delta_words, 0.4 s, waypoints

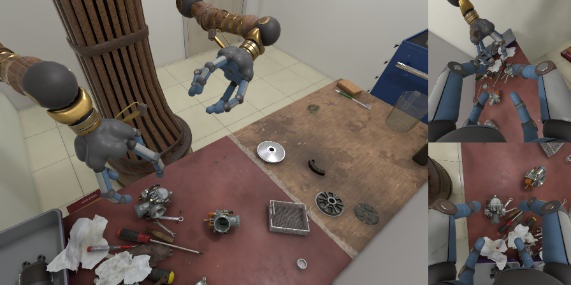R -191 517 353, 31 95 0, -13 4 -99, 116, tips 0 -68 179, 68 0 179, 0 68 179, -68 0 179. L -11 419 545, -63 42 -65, -72 -1 70, 82, tips 0 51 179, 51 0 179, 0 -51 179, -50 0 179. Camera 711, 2 74 67, 100 -3 0

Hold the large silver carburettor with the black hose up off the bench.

R down 67 close 1t500500500i500500500m500500500r500500500 L down 67 close 1i500500500m500500500r500500500
